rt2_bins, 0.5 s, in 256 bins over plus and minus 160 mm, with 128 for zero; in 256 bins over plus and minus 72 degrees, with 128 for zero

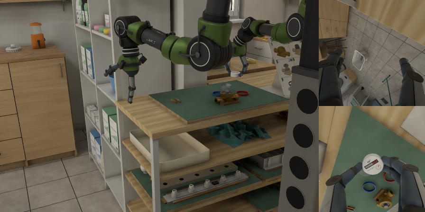R 629 -260 951, 1 -1 -100, -84 -54 0, 40, tips 0 -28 145, 12 29 147, -12 29 146. L 515 385 1011, 53 19 -83, -78 -26 -56, 126, tips 0 75 145, 12 -74 147, -12 -74 147. Base. Camera -651 786 1360, 85 -41 -34, -45 -89 -3

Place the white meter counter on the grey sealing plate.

0 62 200 129 128 128 151 204 128 128 128 128 128 128 128 128 128 128 128 128 128 128 128 0 128 128 128 128 128 128 128 128 128 128 128 128
